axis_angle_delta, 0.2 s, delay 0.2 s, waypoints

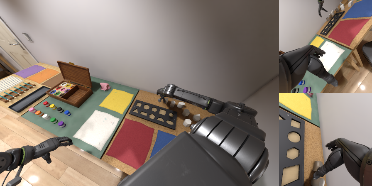R 435 -463 924, -5 -25 -97, 99 -14 -1, 81, tips 13 -10 103, 18 89 104, 3 90 105, -11 90 102, -24 88 86. L 422 221 962, 0 0 -100, -34 94 0, 81, tips 13 10 103, 18 -89 104, 3 -90 105, -11 -90 102, -24 -88 86. Base. Camera 120 -45 1495, 58 -38 -72, -55 -84 0

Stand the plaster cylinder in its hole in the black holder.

right position: -3.7 -3.2 0.4; rotation: 0.74 0.20 0.65 14.5; thumb: 0.0 0.0 0.0; index: 0.0 0.0 0.0; middle: 0.0 0.0 0.0; ring: 0.0 0.0 0.0
left position: 0.0 0.0 0.0; thumb: 0.0 0.0 0.0; index: 0.0 0.0 0.0; middle: 0.0 0.0 0.0; little: 0.0 0.0 0.0
base: 0.0 0.0 0.0
